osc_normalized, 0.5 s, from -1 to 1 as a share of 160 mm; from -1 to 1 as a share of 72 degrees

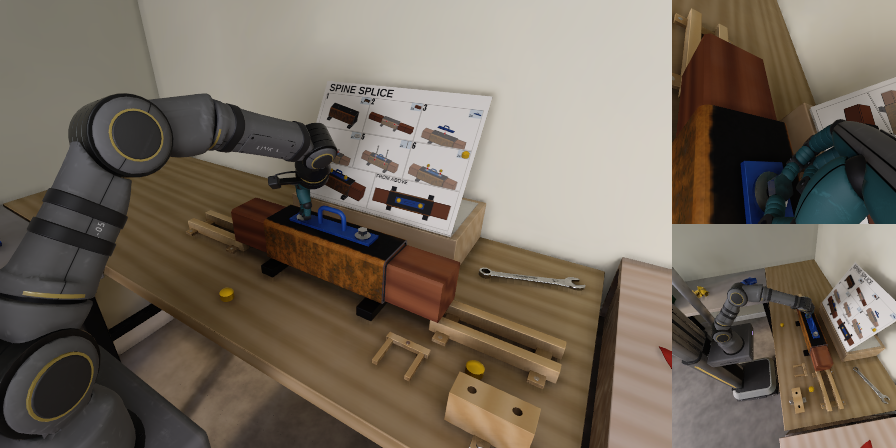R 597 71 953, 0 0 -100, 69 72 0, 6, tips 14 25 90, 15 51 90, 5 37 60. Base. Camera 18 -418 1348, 72 50 -48, 57 -82 -2

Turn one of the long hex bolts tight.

[-0.013, -0.002, 0.009, -0.008, 0.006, -0.782, 1.00, -0.001, 0.021, -0.007, 0.002, -0.015, -0.003, 0.000, 0.001, -0.027, 0.000, 0.000, 0.000]
